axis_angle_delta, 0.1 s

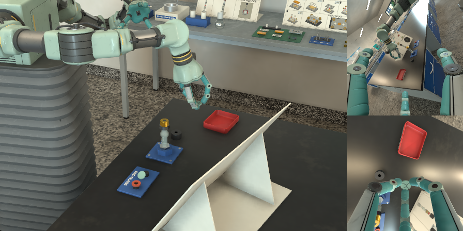R 672 -183 139, 29 10 -95, 80 -56 18, 21, tips 0 -17 146, 17 10 146, -16 9 146. L 415 154 265, 30 -94 -19, -93 -24 -27, 142, tips 0 82 147, 71 -41 147, -71 -41 147. Base. Camera 794 -1396 785, -14 86 -50, 99 16 0

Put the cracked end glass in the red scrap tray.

right position: 4.4 5.1 -3.3; rotation: 0.37 -0.71 -0.60 13.4; gripper: 0.6; thumb: 0.0 0.3 -0.1; index: -0.4 -0.2 -0.1; middle: 0.4 -0.3 -0.2
left position: 0.0 0.0 0.0
base: 0.0 0.0 0.0
